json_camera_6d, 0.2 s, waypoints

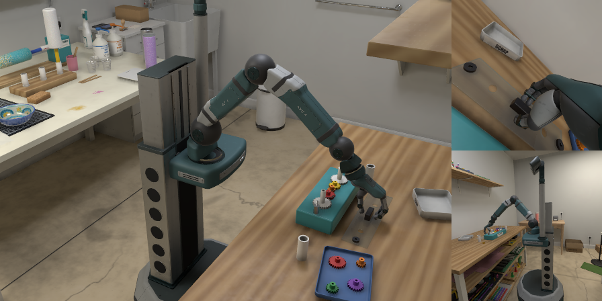R 464 198 1512, 0 88 48, 86 25 -45, 32, tips 15 23 125, 24 70 125, 6 70 126. Base. Camera 925, 0 -88 -48
{"arm": {"position": [0.464, 0.198, 1.512], "rotation": [0.515, -0.410, 0.753, 0.857, 0.249, -0.451], "gripper": 0.032, "thumb": [0.015, 0.023, 0.125], "index": [0.024, 0.070, 0.125], "middle": [0.006, 0.070, 0.126]}, "base": [0.000, 0.000, 0.000]}

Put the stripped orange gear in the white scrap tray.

{"arm": {"position": [0.463, 0.195, 1.510], "rotation": [0.514, -0.410, 0.753, 0.858, 0.249, -0.450], "gripper": 0.032, "thumb": [0.015, 0.024, 0.125], "index": [0.024, 0.071, 0.125], "middle": [0.006, 0.070, 0.126]}, "base": [0.000, 0.000, 0.000]}
